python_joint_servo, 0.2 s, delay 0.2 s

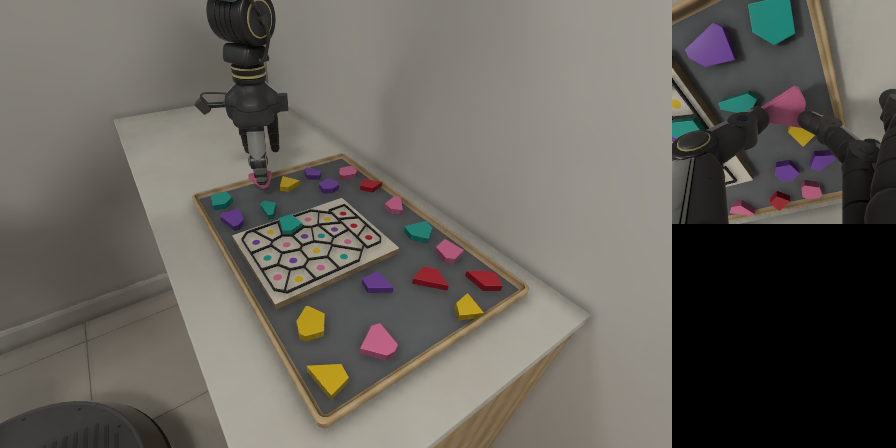R joints -12 46 8 106 -12 29 -44, 670 205 79, 0 0 -100, 31 95 0, 29, tips 0 -27 176, 30 103 173, 0 25 178, -30 102 173. Torso joints 581. Camera 509 -448 444, 37 70 -62, 89 -45 2
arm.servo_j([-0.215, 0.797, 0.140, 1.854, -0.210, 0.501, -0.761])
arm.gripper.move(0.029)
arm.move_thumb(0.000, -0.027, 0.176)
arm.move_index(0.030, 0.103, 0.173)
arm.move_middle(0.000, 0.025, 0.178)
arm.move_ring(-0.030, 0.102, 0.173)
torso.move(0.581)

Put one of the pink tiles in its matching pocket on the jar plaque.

arm.servo_j([-0.033, 0.799, 0.194, 1.829, -0.275, 0.536, -1.052])
arm.gripper.move(0.014)
arm.move_thumb(0.000, -0.014, 0.171)
arm.move_index(0.030, 0.099, 0.175)
arm.move_middle(0.000, 0.004, 0.170)
arm.move_ring(-0.030, 0.099, 0.175)
